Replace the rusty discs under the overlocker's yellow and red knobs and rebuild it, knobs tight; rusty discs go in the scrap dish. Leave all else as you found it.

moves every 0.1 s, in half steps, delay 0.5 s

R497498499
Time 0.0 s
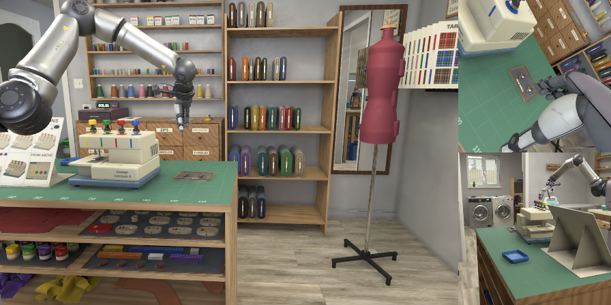C513 R455532504500600500483500599081t513490603i518589604m503590605r489590602e398455463

hold
Ri501500500r500491501
Rm501500500r500464495
Ri502500500m502500500r502447472
Rr502458456
Rr502482465
Rr501497483
Rr500499494
Rr500500495
B500498497
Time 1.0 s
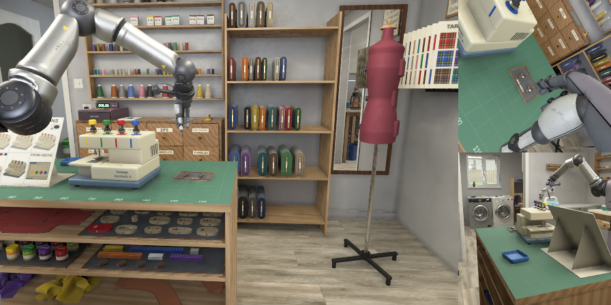C513 R454532504500600500483500599081t513490603i519589604m504590605r489551595e398455463

B502491490
B503482480
B504473469
B505465459
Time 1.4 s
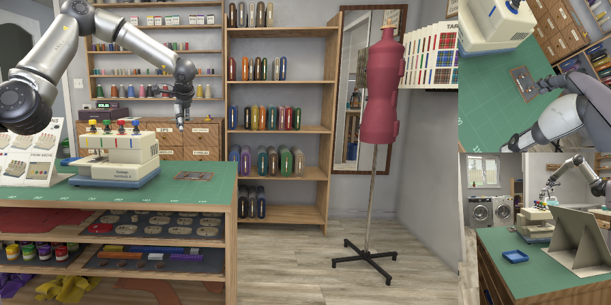C513 R454532504500600500483500599081t513489603i520589604m505590605r492533559e398455463

B506458450
B507451442
B507445435
B507440429
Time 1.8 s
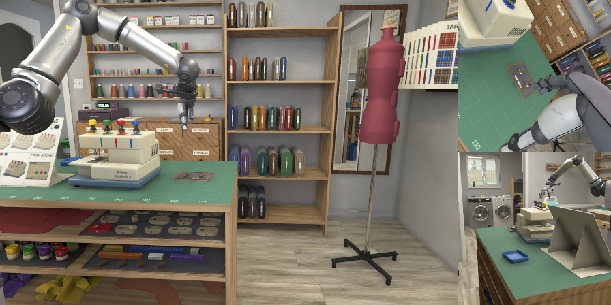C513 R460532502500600500486500599081t513489603i520589604m505590605r492533555e403455463

B507436425
B507433422
B507431420
B508431419
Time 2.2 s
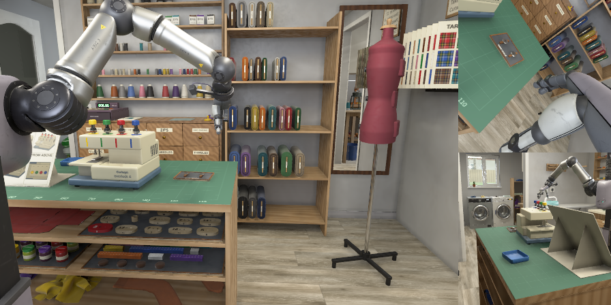C513 R491532489500600500501500600081t513489603i520589604m505590605r492533555e428456458

B508432420
B507435423
B507438427
B507442432
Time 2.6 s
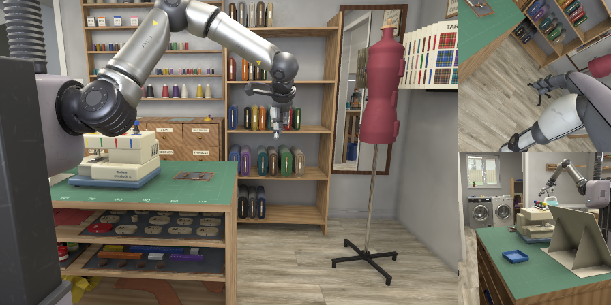C513 R533532460500600500523500597081t513489603i520589604m505590605r492533555e465456444

B507447438
B506454446
B505461455
B504469464
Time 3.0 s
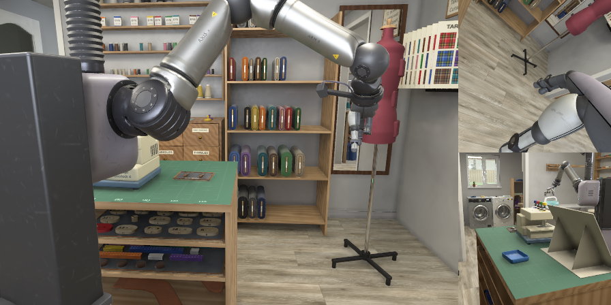C513 R570532419499600500545500589081t513489603i520589604m505590605r492533555e500455420

B504478473
B503487483
hold
B504498494
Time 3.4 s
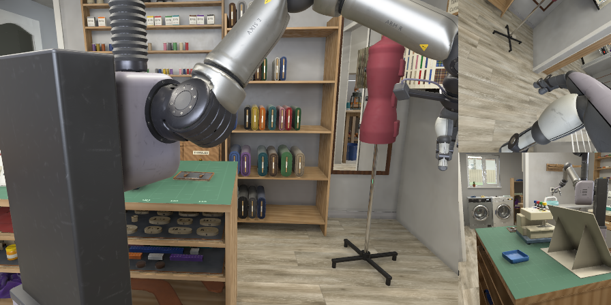C513 R592532381499600500561500579081t513489603i520589604m505590605r492533555e523455395

B512496488
B521493478
B528490469
B535487461
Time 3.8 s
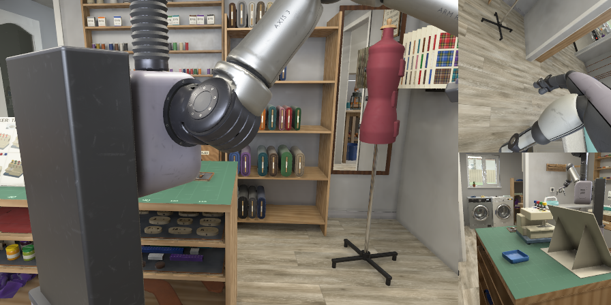C513 R599532363500600500568500574081t513489603i520589604m505590605r492533555e531455383

B542484453
B549481446
B554479441
B558477436
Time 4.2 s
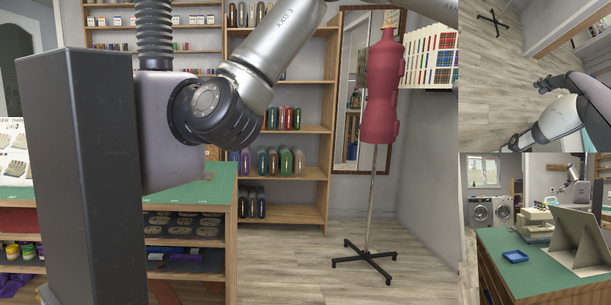C513 R601531360500600500570500571081t513489603i520589604m505590605r492533555e536455382

B561475432
B563474428
B565473427
B566473426
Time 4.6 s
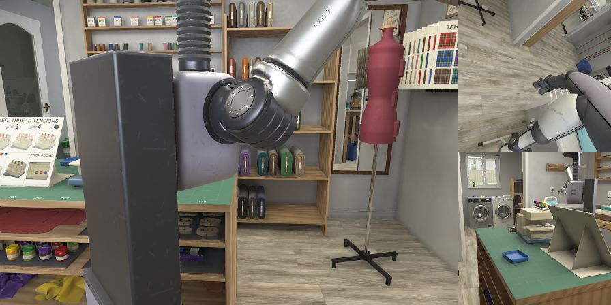C513 R613532347500600500579500561081t513489603i520589604m505590605r492533555e551455378

B565473427
B563474428
B561475431
B559477434
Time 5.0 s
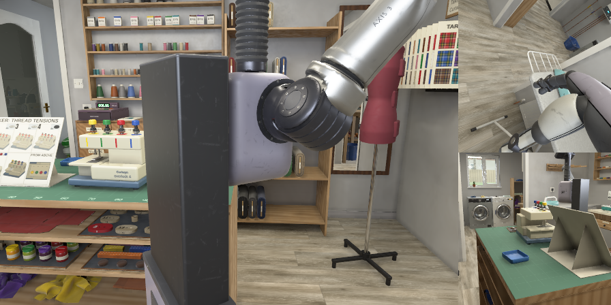C513 R627532326500600500590500544081t513489603i520589604m505590605r492533555e572456369

B555479439
B549481445
B543483452
B537486459
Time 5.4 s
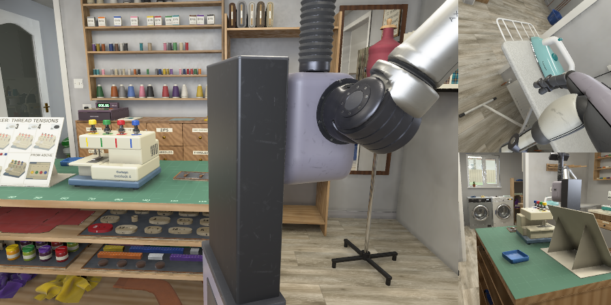C513 R637532300500600500597500523081t513489603i520589604m505590605r492533555e592456354

B530489467
B522492475
B514495484
hold
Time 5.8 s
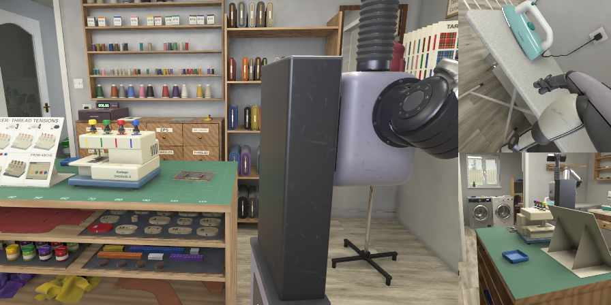C513 R640532277500600500600500505081t513489603i520589604m505590605r492533555e606455338

hold
hold
hold
hold
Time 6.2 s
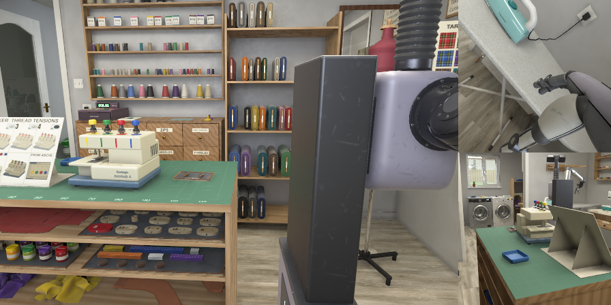C513 R640532264500600500600500494081t513489603i520589604m505590605r492533555e613455328

hold
B500502500
B500505500
B500509500
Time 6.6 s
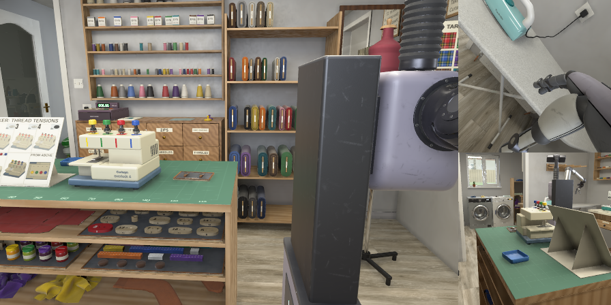C513 R639532263500600500600500493081t513489603i520589604m505590605r492533555e613455327

B500513500
B500517500
B500521500
B501524499
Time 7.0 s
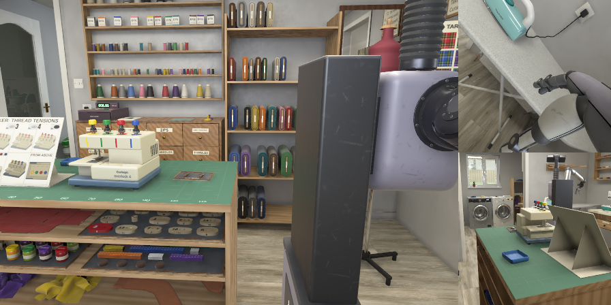C513 R640532262500600500600500493081t513489603i520589604m505590605r492533555e613455328

B501528499
B500532500
B500535500
B500538500
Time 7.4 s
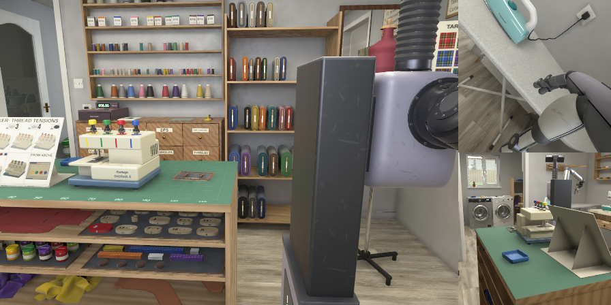C513 R640532268500600500600500493081t513489603i520589604m505590605r492533555e614455333

B500542499
B500546499
B501549499
B501551500
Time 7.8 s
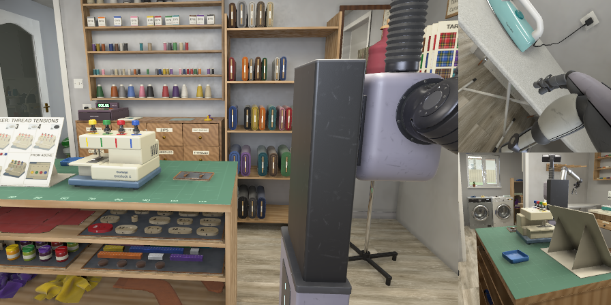C513 R641532279500600500600500493081t513489603i520589604m505590605r492533555e615455345

B501554500
B500557499
B500560499
B501562499
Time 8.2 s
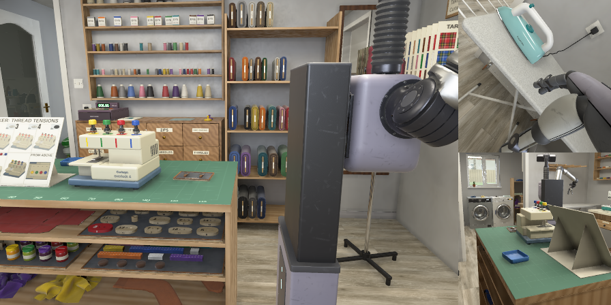C513 R642532297500600500600500493081t513489603i520589604m505590605r492533555e616455362

B501564499
B501566499
B500568500
B500570500
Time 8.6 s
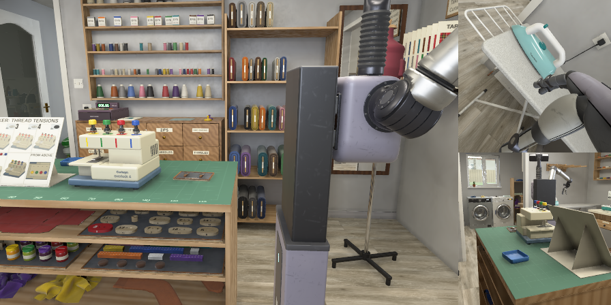C513 R644532320500600500600500493081t513489603i520589604m505590605r492533555e618455385

B501572499
B501573499
B501574499
B500575499
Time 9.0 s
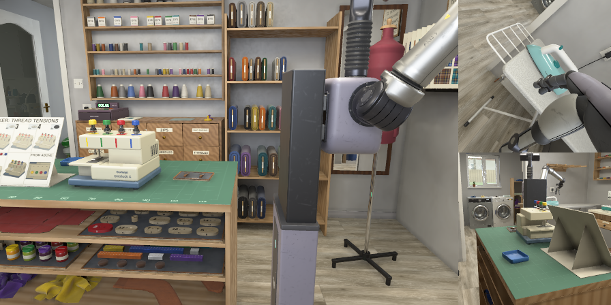C513 R646532347500600500600500492081t513489603i520589604m505590605r492533555e620455413

B501576499
B501576499
B501577499
B500577499
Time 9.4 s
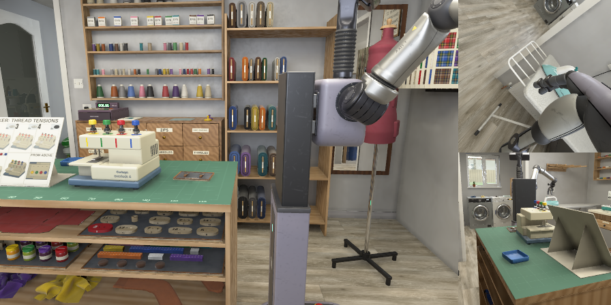C513 R648532378500600500600500492081t513489603i520589604m505590605r492533555e622455443

B500577499
B501577499
B501576500
B501575500
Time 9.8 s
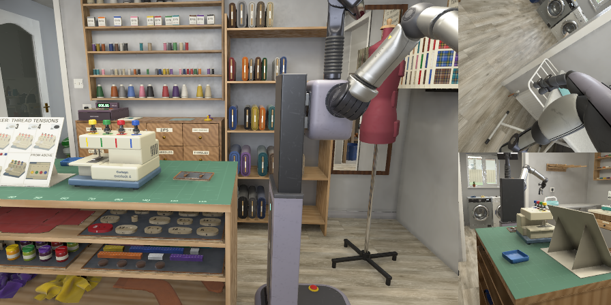C513 R650532410500600500600500492081t513489603i520589604m505590605r492533555e625455476

B501575499
B501574499
B500572499
B500571499
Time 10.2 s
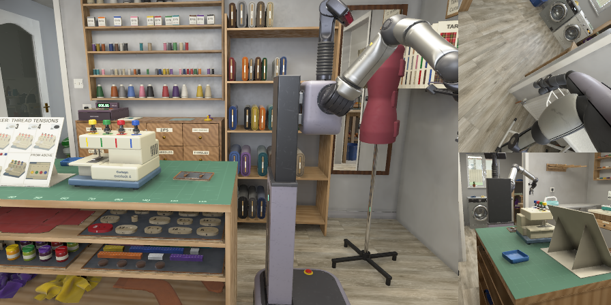C513 R653532443500600500600500491081t513489603i520589604m505590605r492533555e628455509

B501570499
B501568499
B501566499
B500563500
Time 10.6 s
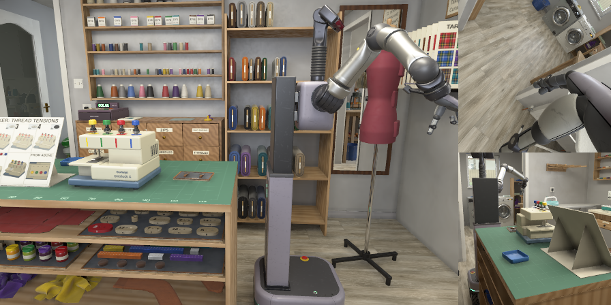C513 R656532476500600500600500491081t513489603i520589604m505590605r492533555e631455541

B500561500
B500559499
B501557499
B501553499
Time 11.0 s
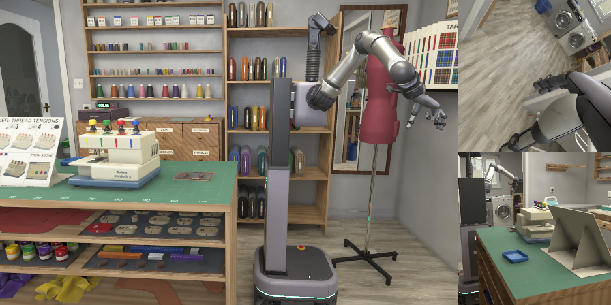C513 R658532506500600500600500491081t513489603i520589604m505590605r492533555e633455571

B501550499
B500548500
B500545500
B500541500
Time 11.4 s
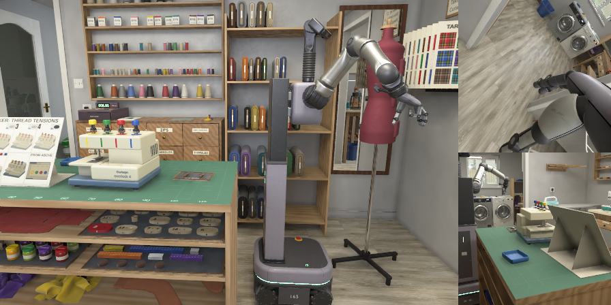C513 R661532532500600500600500491081t513489603i520589604m505590605r492533555e636455597

B501537499
B500534499
B500531500
B500527500
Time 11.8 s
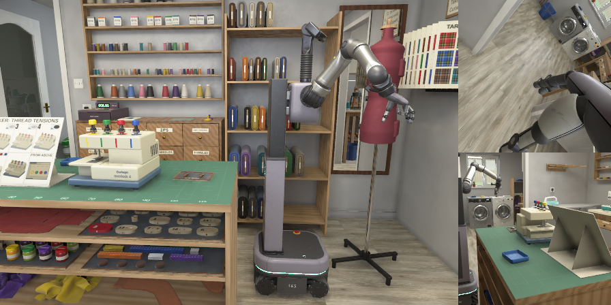C513 R663532554500600500600500491081t513489603i520589604m505590605r492533555e638456619

B501523500
B500520500
B500516500
B500512500
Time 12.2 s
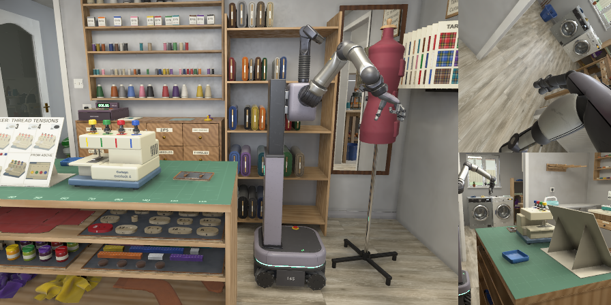C513 R664532570500600500600500490081t513489603i520589604m505590605r492533555e639455635

B500508500
hold
B499501500
B495500500
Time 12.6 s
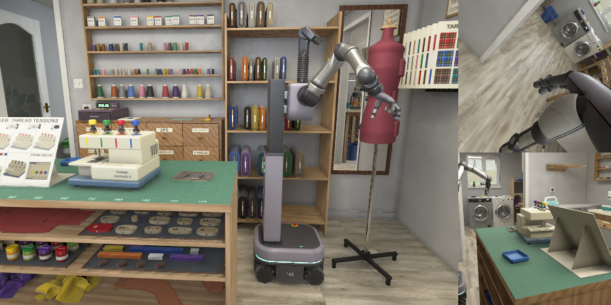C513 R665532581500600500600500491081t513489603i520589604m505590605r492533555e641455646

B490499500
B485499500
B480499500
B475499500
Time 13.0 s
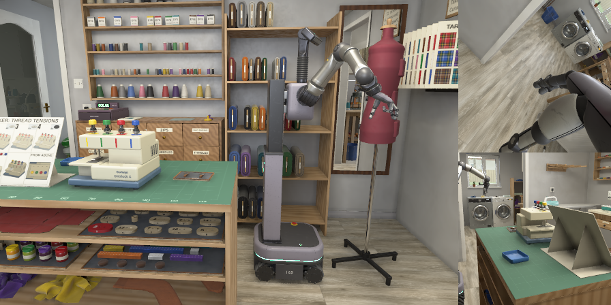C513 R666532584500600500600500491081t513489603i520589604m505590605r492533555e641456650

B470499500
B465499499
B461499499
B457499500
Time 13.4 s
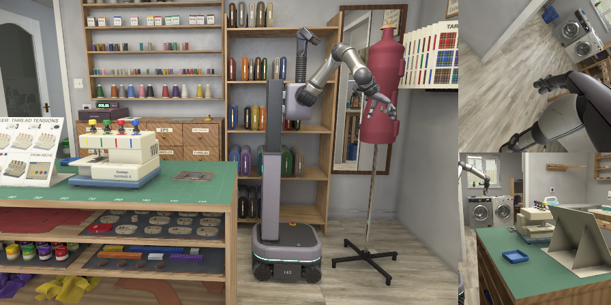C513 R662532584500600500600500491081t513489603i520589604m505590605r492533555e637455650

B453499500
B449498500
B445498500
B441498500
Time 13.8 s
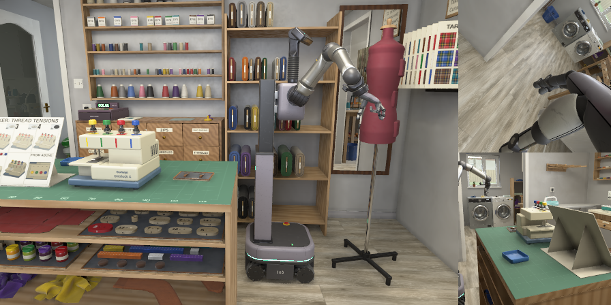C513 R650532585500600500600500490081t513489603i520589604m505590605r492533555e625455651

B438498500
B436498500
B433498500
B431497500
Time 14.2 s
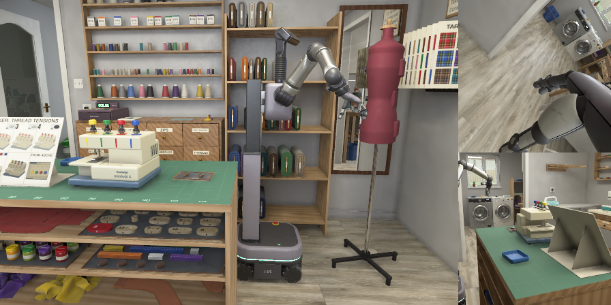C513 R629532586500600500600500490081t513489603i520589604m505590605r492533555e605455652

B429497500
B428498500
B426498500
B425497500
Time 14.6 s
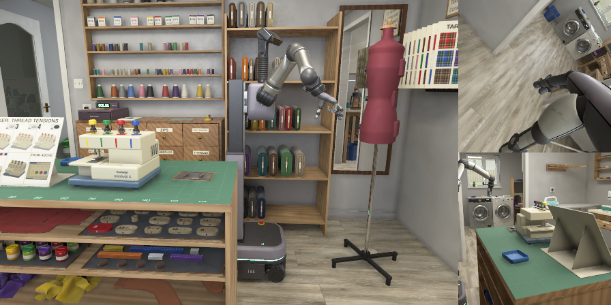C513 R603532588500600500600500490081t513489603i520589604m505590605r492533555e578455654

B425497500
B425497500
B424498500
B424498500
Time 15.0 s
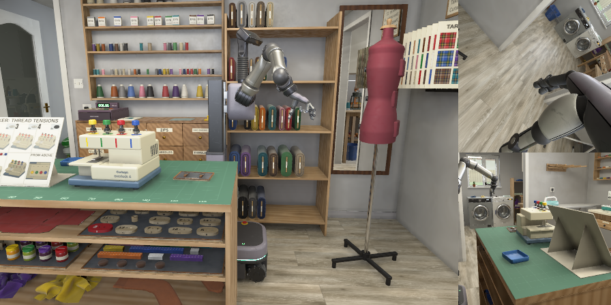C513 R572532590500600500600500490081t513489603i520589604m505590605r492533555e548455655

B426498500
B427497500
B428497499
B430498500
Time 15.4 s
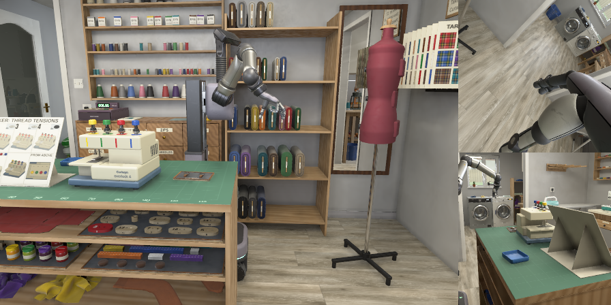C513 R540532592500600500600500490081t513489603i520589604m505590605r492533555e515455657

B433498500
B435498500
B437498500
B440498500
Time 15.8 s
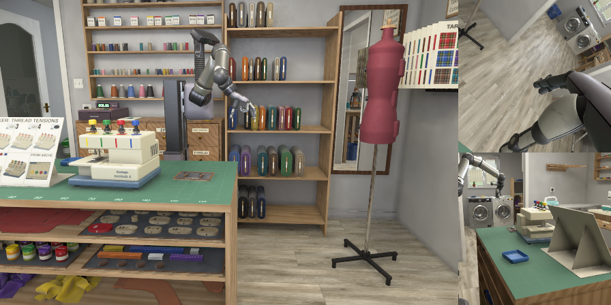C513 R508532594500600500600500490081t513489603i520589604m505590605r492533555e483455659

B444498500
B447498500
B451498500
B455498500
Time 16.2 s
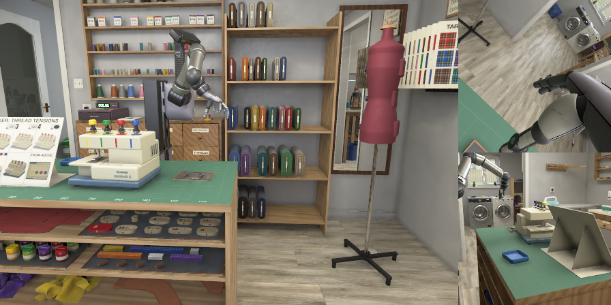C513 R478532596500600500600500490081t513489603i520589604m505590605r492533555e454455661

B459499500
B464499500
B469499500
B473499500
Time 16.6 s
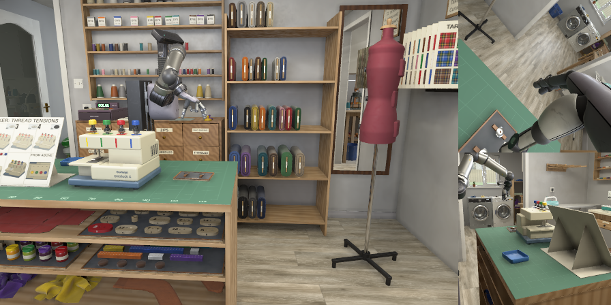C513 R453532597500600500600500490081t513489603i520589604m505590605r492533555e429455663

B477499500
B482499500
B488500500
B493500500
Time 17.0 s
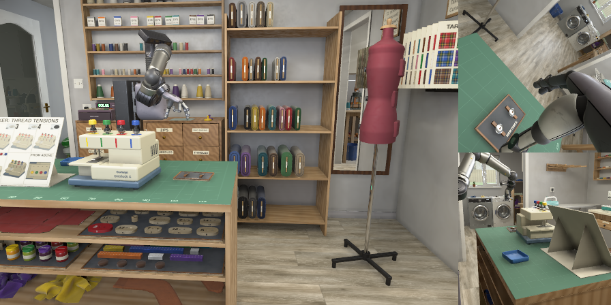C513 R435532598500600500600500490081t513489603i520589604m505590605r492533555e411455664

hold
hold
hold
hold
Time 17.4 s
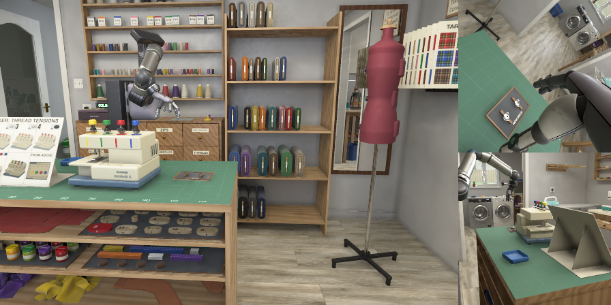C513 R425532599500600500600500490081t513489603i520589604m505590605r492533555e401455664

hold
R481488494500512500500t500505501i500492501m500494500
R460474485500524500500t500512501i500485501m500488500
R424454467500546500500t500512501i500487500m500488500
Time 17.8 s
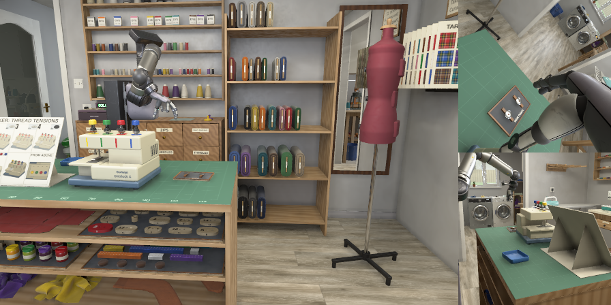C513 R424532599500600500600500490081t513489603i520589604m505590605r492533555e399455665

R395438455500564500500t500512500i500489500m500488500e486484516
R375428446498576501500t500512500m500488500e488488515
R366428441498582501500t500510500i500495500m500490500e493494508
R361444437498584501500t500505500i500495500m500495500e493500490
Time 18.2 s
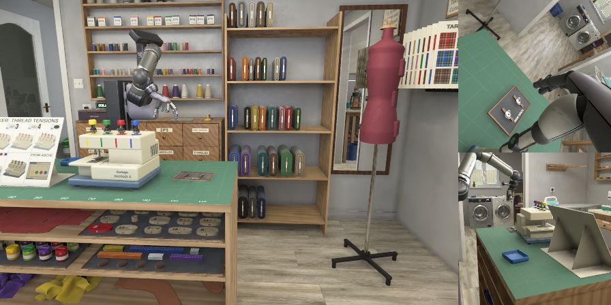C513 R423532599500600500599500489081t513491604i520586605m505588605r492533555e399455665

R356464435500584500500t500501500i500499500m500499500e493508474
R352484433500584500500t500510499i500495500m500495499r500501499e491518457
R349496432500584500500t500502500i500499500m500499500r500501500e490526446
R349502432498584501500t500510499i500494499m500494499r500500499e488534438
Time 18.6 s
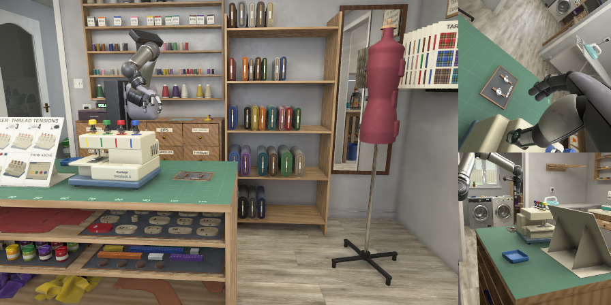C513 R408523592500600501591500458052t513506605i520570605m505572605r492533555e397453667

R353504434498580501500t500497500i500501500m500501500r500500501e485538433
R377504447498568501500t500496500
R410504461499550503500
R448502478499530503500
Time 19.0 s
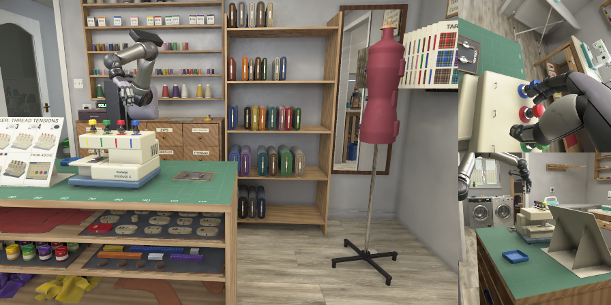C513 R384516581500600501560500420040t513513605i520566605m505566605r491534555e395453664

hold
hold
hold
hold
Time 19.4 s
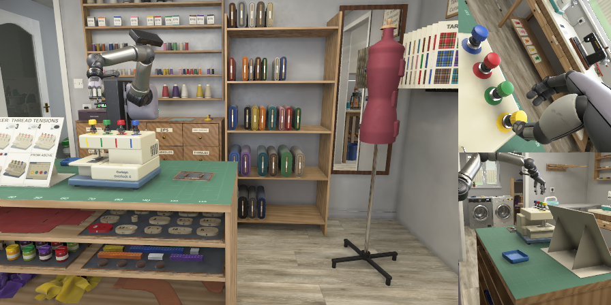C513 R360516570501600500518500402036t513516604i520565605m505564605r492534555e392459654

hold
hold
R502498504
hold
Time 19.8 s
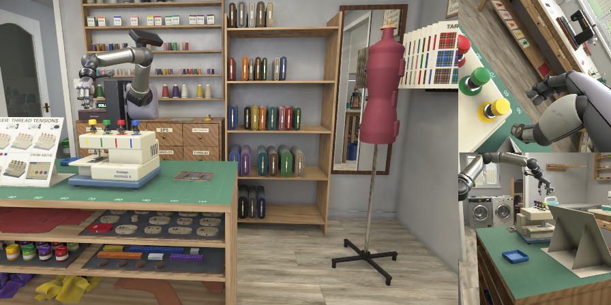C513 R353517567500600500505500400039t513513604i520566605m505565605r491534556e391461650

hold
R502498504
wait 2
R503500501500518500500t500501500i500499500
R503502501500538500500
R506508499500570500500
R510512497500598500500e596588486
R511514494500618500500e600622475
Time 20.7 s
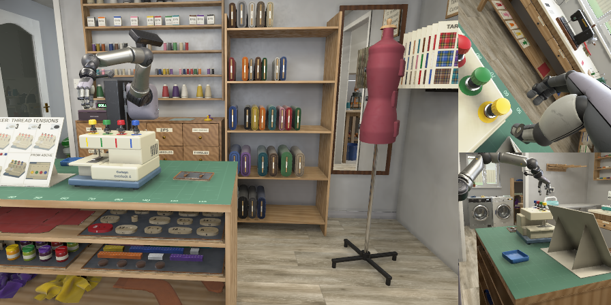C513 R353517567500600500505500400040t513513604i520566605m505565605r491534556e392461650

R511516492498628501500e578638464
R508516494498630501500e542634455
R506516495498632501500
R504514495498632501500
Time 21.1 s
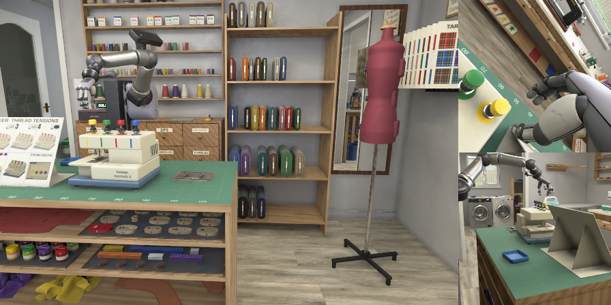C513 R353518567500600501480501402038t513514604i520565605m505565605r491534556e397464650

R504514495498630501500
R504518495498618501500
R504526498498600501500
R503538501501566502500
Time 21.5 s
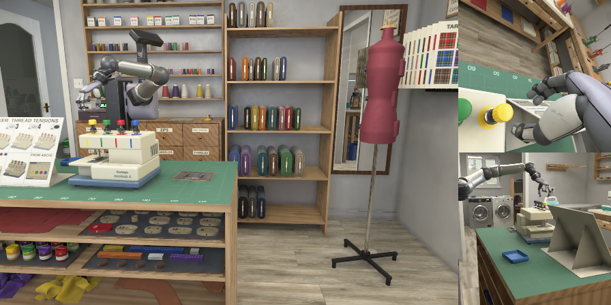C513 R356520565500600501420501440038t513514604i520565605m505565605r491534556e411485645

R502544504500534500500
R502540504
R502532504e504522498
R502518504
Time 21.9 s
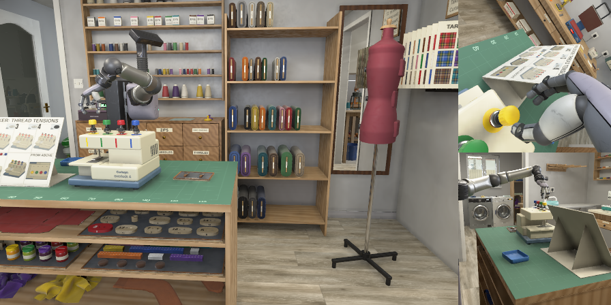C513 R356524564500600500400500508038t513514604i520565605m505565605r491534556e403496635

hold
hold
hold
hold
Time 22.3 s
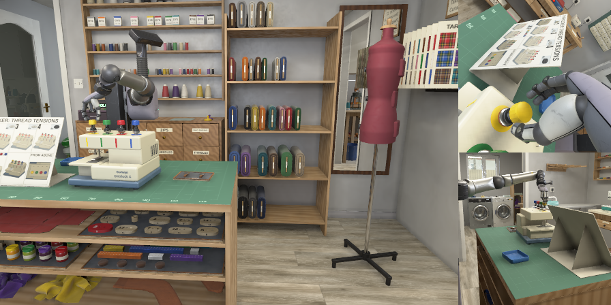C513 R357531564500600500404500529038t513514604i520565605m505565605r491534556e396499631

hold
hold
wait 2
R499496503t500508500i500495500m500492500
Rt500510500m500490500
